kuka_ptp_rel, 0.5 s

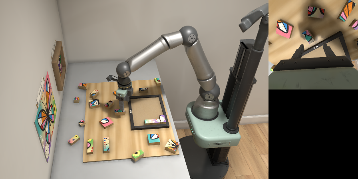R joints 19 22 33 97 -13 65 45, 534 62 78, 0 0 -100, -45 -89 0, 68. Torso joints 308. Base. Camera 597 1153 1066, -8 -77 -63, -100 10 1

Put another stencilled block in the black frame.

PTP_REL {A1 -0.75, A2 10.81, A3 -5.27, A4 -15.13, A5 -2.30, A6 4.38, A7 5.56}
